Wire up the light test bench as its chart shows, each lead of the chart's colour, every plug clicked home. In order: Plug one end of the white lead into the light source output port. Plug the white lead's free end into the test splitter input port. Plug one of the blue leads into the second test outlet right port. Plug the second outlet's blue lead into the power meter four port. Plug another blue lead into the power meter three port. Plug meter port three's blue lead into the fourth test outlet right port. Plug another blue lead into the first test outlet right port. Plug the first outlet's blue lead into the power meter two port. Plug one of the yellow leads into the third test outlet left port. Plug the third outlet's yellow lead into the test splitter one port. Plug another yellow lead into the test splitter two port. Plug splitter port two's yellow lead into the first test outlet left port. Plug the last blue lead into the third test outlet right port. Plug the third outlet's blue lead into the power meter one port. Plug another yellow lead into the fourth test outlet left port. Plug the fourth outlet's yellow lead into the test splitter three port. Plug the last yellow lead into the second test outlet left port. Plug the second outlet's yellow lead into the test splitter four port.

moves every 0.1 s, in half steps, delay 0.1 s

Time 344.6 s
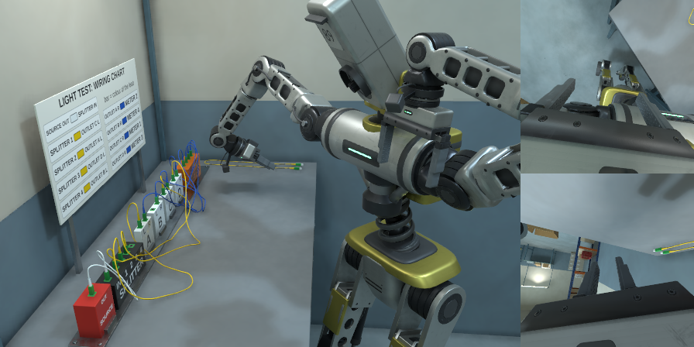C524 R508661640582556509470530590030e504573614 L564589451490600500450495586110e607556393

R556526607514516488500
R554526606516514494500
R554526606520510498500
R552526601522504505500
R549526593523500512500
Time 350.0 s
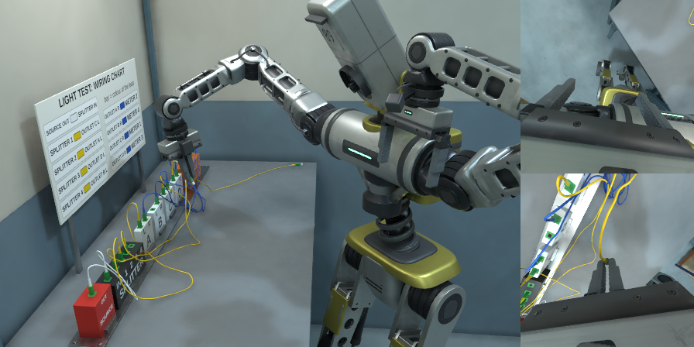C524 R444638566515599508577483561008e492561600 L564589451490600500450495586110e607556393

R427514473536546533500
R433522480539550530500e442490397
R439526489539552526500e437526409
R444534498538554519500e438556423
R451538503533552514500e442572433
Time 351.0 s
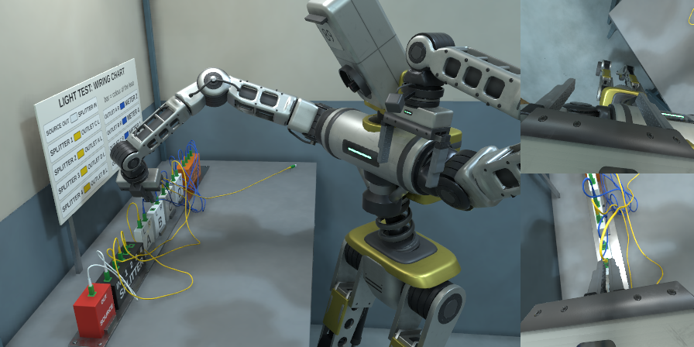C524 R417652561508582556599500487008e467572562 L564589451490600500450495586110e607556393

R499502502
hold
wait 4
R501504498504500500500
R501508498506500501500
R501510498
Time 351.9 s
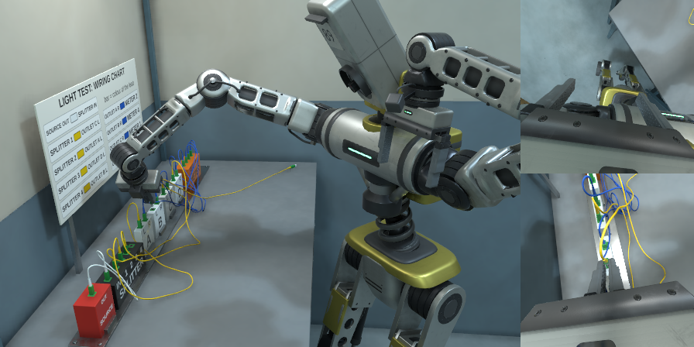C524 R417653561507582557599500487008e467573561 L564589452490600500450495586110e607556393

R500510500
R500512500
R498514499
R500510500
hold
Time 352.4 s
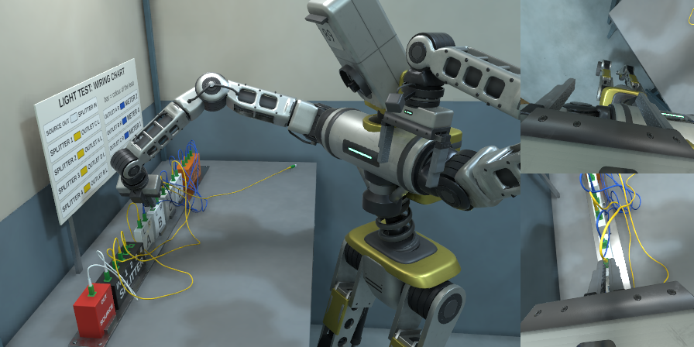C524 R417655561507581559599501487008e466574560 L564589451490600500450495586110e607556393

hold
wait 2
R500518500e498504490
R500528500e497502477
R502530501e497502477
R502530501e498504490
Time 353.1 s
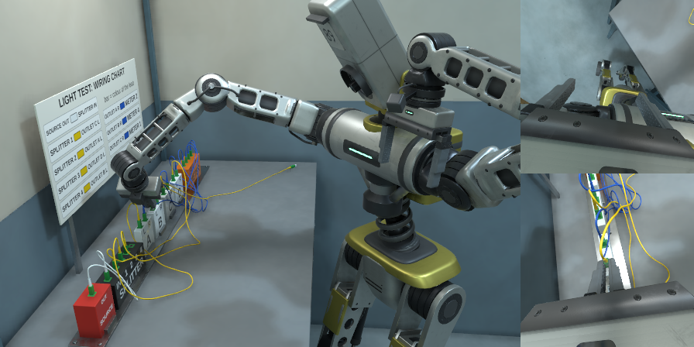C524 R417656561507580560599501487007e466574557 L565589451490599500450495586110e607556393

Re499504497
hold
hold
hold
R502516501
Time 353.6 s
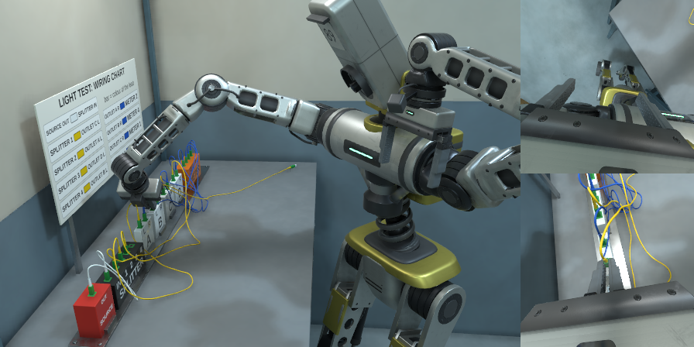C524 R417657561506579561599501487007e466574554 L565590451490599500450495586110e607556393

R500508500e500502515
R500506500e500502515
Re500502511
hold
hold
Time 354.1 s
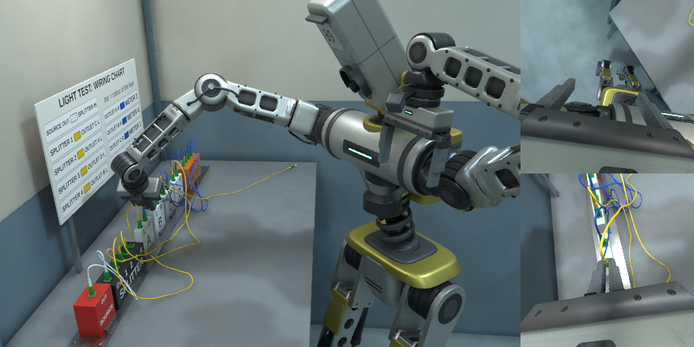C524 R417657561507580559599501488007e466574556 L564589451490600500450495586110e607556393

hold
R500510500
R500516500
R502522501
R502526501e498506495
Re499504497
hold
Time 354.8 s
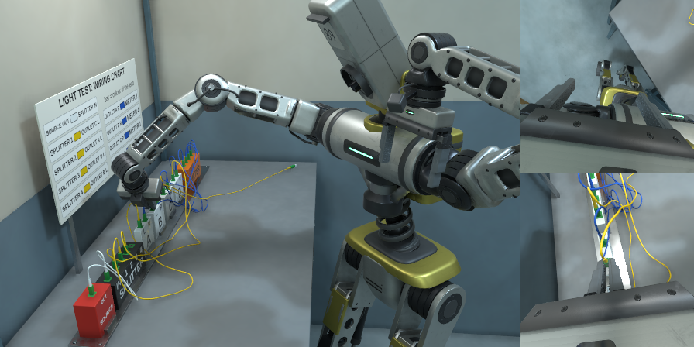C524 R417657561506580560599501488007e466574555 L565589451490599500450495586110e607556393

R503528503
R503526503
R501516503
R500508500
R500506500
hold
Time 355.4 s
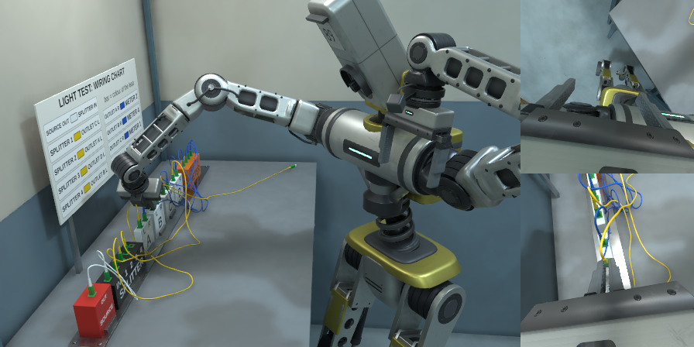C524 R417657561507580560599501487007e466573555 L564590451490600500450495586110e607556393

hold
hold
hold
R500506500498500499511
hold
hold
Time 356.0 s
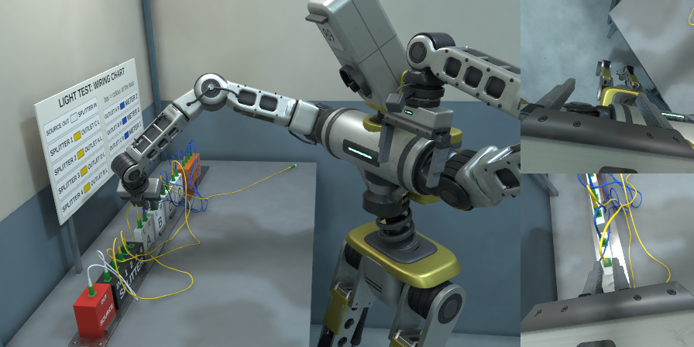C524 R417658561507580559599500488018e466573555 L564589451490600500450495586110e607556393

hold
R501494498e500502511
R500486496e501500513
R498472488e502496510
R496454479e504492511
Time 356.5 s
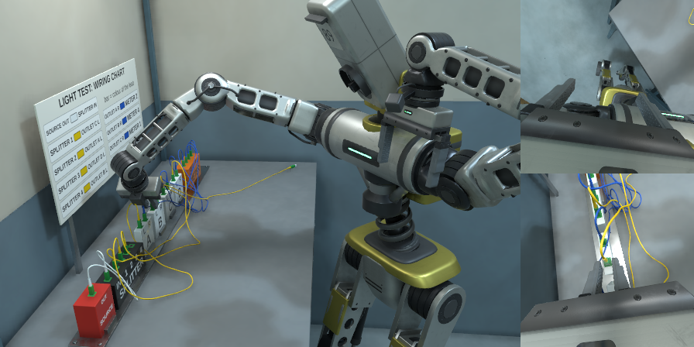C524 R417656560507581559599500487018e466574557 L564589452490600500450495586110e607556393

R496440474e505488509
R497436477
R498444480
R497458481
R498474488
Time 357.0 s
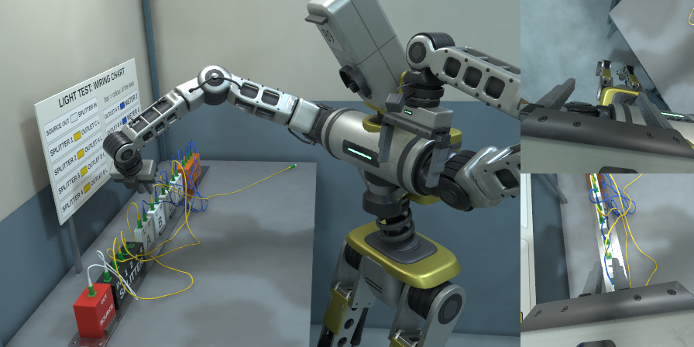C524 R416641554507581559599501487018e468569558 L564589451490600500450495586110e607556393

R499486493
R499494497
hold
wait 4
R500500500500500500512
hold
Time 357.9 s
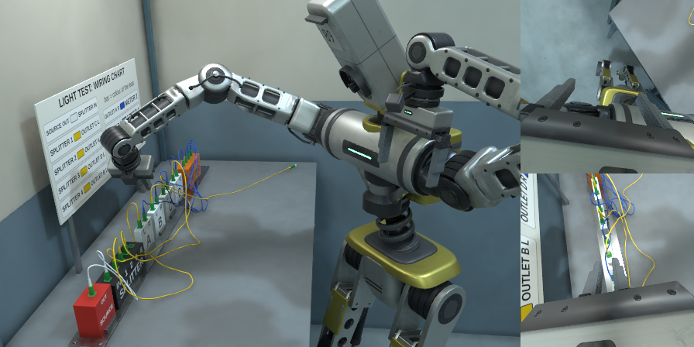C524 R416638553507581559599500487018e468568557 L564589451490600500450495586110e607556393

hold
hold
R506496502501498498500
R515490505500496496500
R530480517498484488500
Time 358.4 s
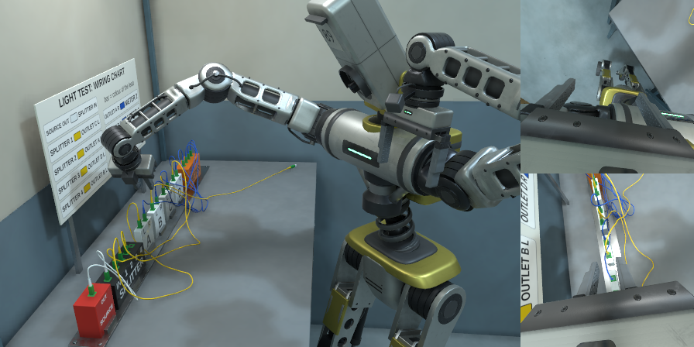C524 R416637553507580559599499488030e468568557 L564589451490600500450495586110e607556393

R542470538497466477500
R549466558495452465500
R550468572494446458500
R547476582490446457500
R551484589488450458500
